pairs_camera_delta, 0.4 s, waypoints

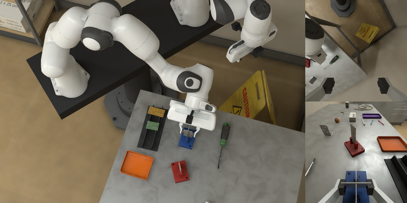R 147 128 1912, -24 96 12, -95 -26 17, 36. L 368 -188 1768, 5 42 91, 84 -50 18, 80. Camera 1869, -5 -42 -91

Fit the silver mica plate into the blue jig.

R: position x=+0 y=+0 z=+0 grip=+28 | L: position x=+0 y=+0 z=+0
